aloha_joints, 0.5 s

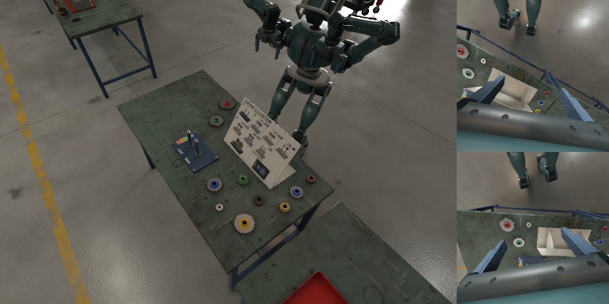R joints 146 22 -114 84 -40 98 -126, 403 -98 435, 0 0 -100, 0 100 0, 110. L joints 157 33 -126 84 141 -105 40, 391 206 474, 0 0 -100, 0 100 0, 110. Torso joints 330. Base. Camera 1507 498 1213, -47 -37 -80, -61 79 -1
[2.743, 0.567, -2.198, 1.462, 2.466, -1.831, 0.697, 1.00, 2.551, 0.382, -1.991, 1.459, -0.696, 1.711, -2.200, 1.00, 0.330, 0.000, 0.000, 0.000]

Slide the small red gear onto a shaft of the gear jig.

[2.744, 0.569, -2.198, 1.462, 2.467, -1.832, 0.697, 1.00, 2.551, 0.381, -1.991, 1.459, -0.696, 1.712, -2.199, 1.00, 0.330, 0.068, 0.043, 0.234]
